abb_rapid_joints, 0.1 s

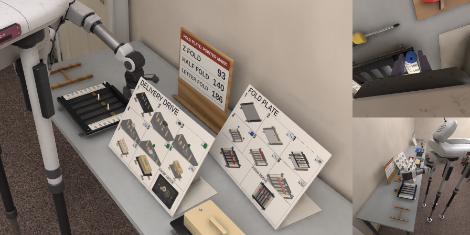R joints -34 100 114 127 96 65 114, 575 -155 834, 0 0 -100, -46 -89 0, 35. Torso joints 682. Base. Camera -598 -1050 1909, 69 41 -60, 53 -84 3
MoveAbsJ [-33.8,100.4,113.6,127.3,96.2,64.9,114.3], vmax, fine, tool0;
g_MoveTo 34.8;
Set_torso [681.5];
Set_base [0.0,0.0,0.0];

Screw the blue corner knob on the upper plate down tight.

MoveAbsJ [-34.9,98.1,112.2,127.4,97.5,67.2,84.9], vmax, fine, tool0;
Set_base [0.0,-0.1,0.0];
